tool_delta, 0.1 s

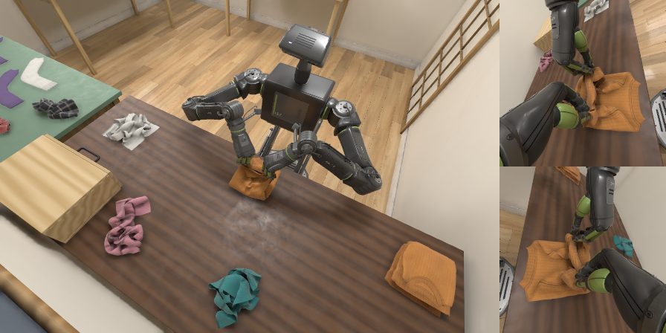R 24 773 562, -3 100 4, 49 5 -87, 0, tips 14 41 126, 23 53 126, 2 53 127, -13 47 122, -28 49 109. L 129 773 503, 5 100 0, 100 -5 5, 0, tips 16 -41 125, 22 -56 125, 7 -53 126, -12 -47 121, -28 -49 109. Base. Camera 886, 4 83 56, 100 -5 0

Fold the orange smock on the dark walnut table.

R519488512500500500501t507548472i495473486m503484492r500500500l500500500 L520511511500500500500t505457473i497522489m498515492r500500500l500500500 B500500500
